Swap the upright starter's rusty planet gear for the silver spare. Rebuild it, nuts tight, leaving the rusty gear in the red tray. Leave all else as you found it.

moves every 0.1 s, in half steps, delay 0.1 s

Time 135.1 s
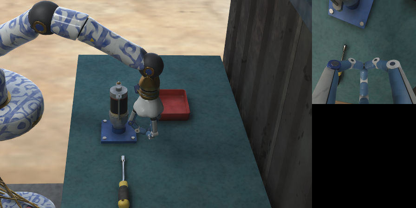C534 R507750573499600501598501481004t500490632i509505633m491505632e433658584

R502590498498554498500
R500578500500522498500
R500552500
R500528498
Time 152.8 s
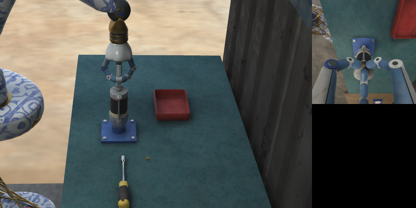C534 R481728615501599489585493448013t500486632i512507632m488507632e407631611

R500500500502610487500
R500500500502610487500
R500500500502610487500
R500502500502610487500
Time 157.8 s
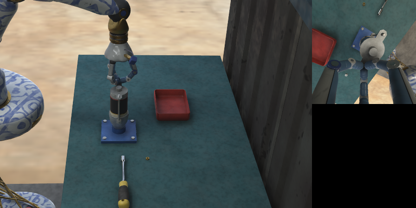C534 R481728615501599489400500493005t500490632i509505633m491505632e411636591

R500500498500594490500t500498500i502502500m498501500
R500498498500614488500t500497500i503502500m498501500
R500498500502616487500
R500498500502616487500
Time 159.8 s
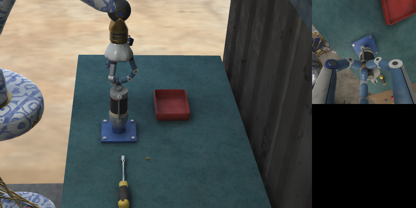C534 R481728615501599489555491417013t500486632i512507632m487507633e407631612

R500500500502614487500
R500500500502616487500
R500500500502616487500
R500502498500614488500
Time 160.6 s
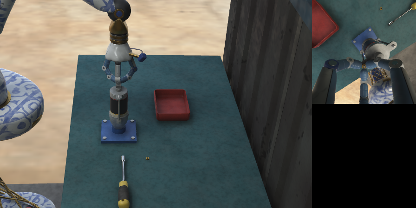C534 R481728615501599489413495451012t500486632i512506632m487507633e407631619

Ri501502501
Ri501501501
hold
Rt500502501i498498500m503498500
Rt500504501i496497500m504497500
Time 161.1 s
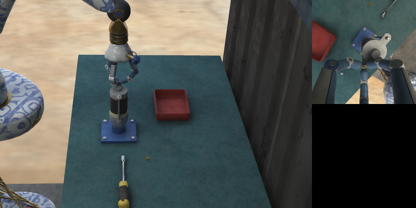C534 R481729615501599489402499479013t500486632i513508633m487507633e407631619

R498498500t500505501i495497500m505497500
Rt500505500i495498500m501500500
R500500500500498502500t500501499i499500499m502499499
Rt500504496i495497496m506497495
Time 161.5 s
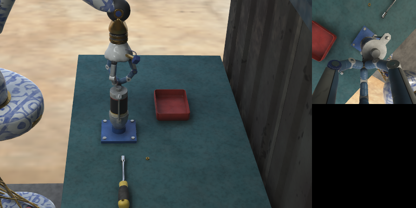C534 R481728615501599489402499479006t500489634i509505634m490506634e407631619

R498502500500490500500t500507494i492495492m510494492
R498500500501452504500t500508494i490494491m511493491
R500500500500412510500i490494492
R500500498498392513500
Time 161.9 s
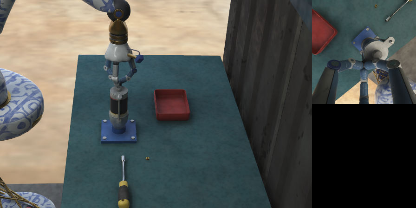C534 R481728615501599489407497464005t500490633i509505632m491505633e407631619

R500502500500384512500
R500502500500382512500
R500500498500384512500
R500500498498384513500
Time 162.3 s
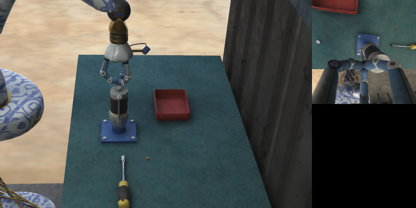C534 R481728615501599489476490403005t500490633i509505632m491505633e407631616

R500502498498384513500
R498502500498384513500
R498502498498384513500
R500502498499384515500
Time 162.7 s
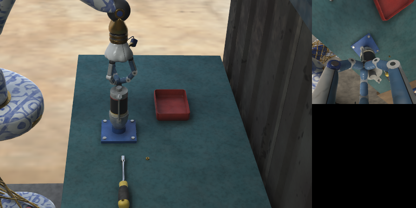C534 R481728615501599489560490420005t500490633i509505632m491505633e407631612

R500502498499386515500
R498502498500386512500
R498502498500384512500
R498502498498384513500
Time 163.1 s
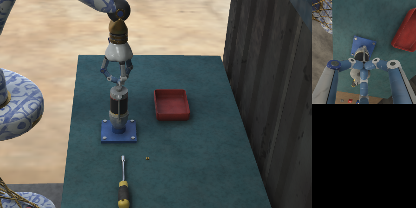C534 R481728615501599489599497483005t500490633i509505632m491505632e407631609

R500502498498384513500
R500502498499382515500
R500502498498386513500
R500502498498384513500
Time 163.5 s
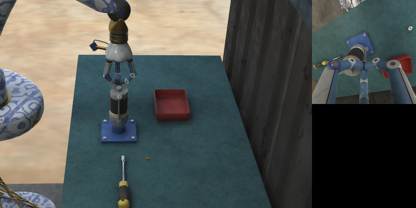C534 R481728615501599490568507573005t500490633i509505632m491505632e408632606

R499502496498384513500
R499502496498384513500i491494494e505506473
R499502496498384513500
R499502496498386513500
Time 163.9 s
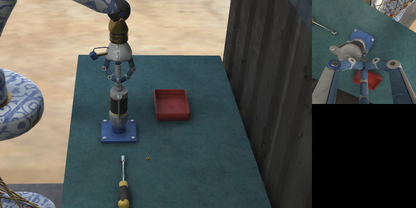C534 R481728615501599490487510599005t500490633i509505632m491505632e409632601

R500502498498384513500
R500502498498384513500
R499502496498384513500
R499504496498384513500
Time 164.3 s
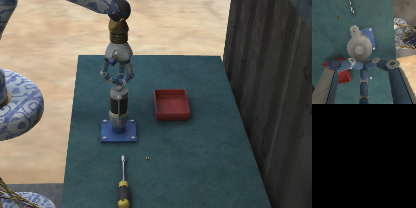C534 R481728615501599490416506553004t500490633i509505633m491505632e410634596

R499504496498392511500
R500502498499432506500
R500504498501476504500
hold
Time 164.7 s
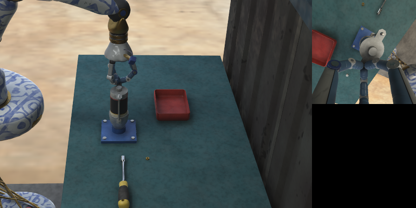C534 R481728615501599489400501495004t500490632i509505633m491505632e410636591

hold
Rt500506496i493495495m507495495
R499502496500512498500t500502498i497498498m503498498
R500502498501552494500t500499500i501500500m499500500
R500500498500594492500t500498500i501501500m499501500
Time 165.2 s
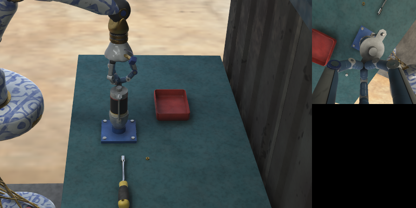C534 R481728615501599490400500493005t500490632i509505633m491505632e410636591

R500498498502616489500t500498500i502502500m498501500
R500498498502618487500t500497500i503502500m498501500
R500498500500618488500m498501500
R500500500500618488500m498501500
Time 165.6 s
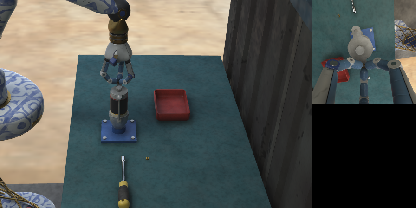C534 R481728615501600490419506559009t500488632i510506632m489506633e409633596

R502500500502620487500i501501500
R500500500502618487500
R500500500502618487500
R500500502502618487500
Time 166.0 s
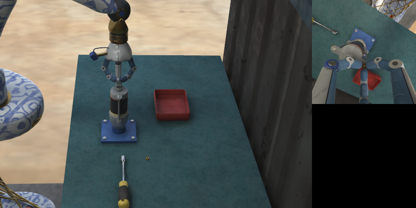C534 R481728615501599490496510599013t500486632i512507632m487507633e408632602

R500498500502618487500
R500498500502618487500
R500500500502618487500
R500500500502618489500
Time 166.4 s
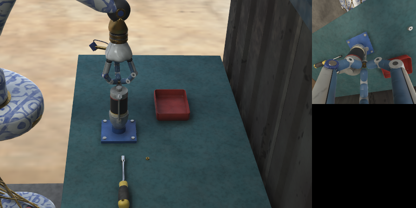C534 R481728615501599490575506566013t500486632i512508632m487507633e408631606

R500500500502618489500
R500500500502618487500
R500500500500618488500
R498500500502618487500
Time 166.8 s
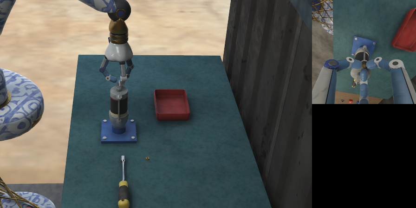C534 R481728615501599490596496472013t500486632i512508632m487507633e407631610

R500500500502618487500
R500498498502618487500
R500502500502618487500
R498504500502618487500
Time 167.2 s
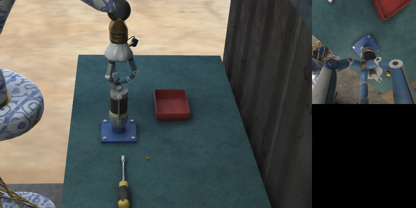C534 R481728615501599490538490408013t500486632i512508632m487507633e407631613

R500502500502618487500
R500500500500610490500
R500500502501568494500
hold
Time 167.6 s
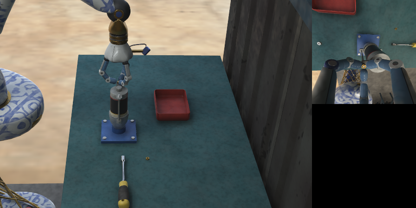C534 R481728615501599490462491408013t500486632i512508632m487507633e407631617

hold
R500500500500500500500
hold
Rt500503500i498498500m502499500
Rt500505500i496497500m504498500
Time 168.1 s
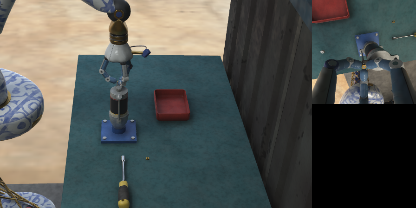C534 R481728615501599490444492417013t500486632i512508632m487507633e407631617

R500498500500498500500m504498500
Rt500499500i496498500m504498500
R498500498500498500500t500500499i499500499m501500499
Rt500504497i496497496m504497496
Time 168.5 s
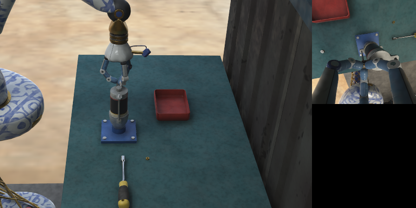C534 R481728615501599490445492417007t500489633i510505633m490506633e407631617

R500500500498490502500t500508496i492495494m508496494
R500500500499452506500t500508495i491495493m508495494e502500487
R500500500500410508500t500507496i492495494
R500500498500388510500t500507495
